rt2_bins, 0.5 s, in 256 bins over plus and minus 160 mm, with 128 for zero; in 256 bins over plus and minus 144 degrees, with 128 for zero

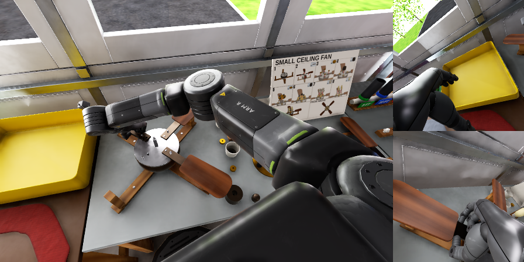R 546 -12 99, 13 8 -99, 47 -88 -1, 14, tips 16 25 107, 18 64 109, 6 45 62, -10 43 56, -22 42 51. L 446 352 325, 0 0 -100, -100 0 0, 96, tips 15 12 123, 21 -106 124, 4 -106 125, -13 -107 122, -28 -104 102. Base. Head -28 52. Camera 60 -32 649, 54 -29 -79, -47 -88 0

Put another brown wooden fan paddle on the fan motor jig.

0 128 127 125 127 129 128 255 128 126 129 128 132 132 128 128 128 128 128 128 128 128 128 128 128 128 128 128 128 0 128 128 128 128 128 128 128 128 128 128 128 128 128 128 128 128 128 128 128 128
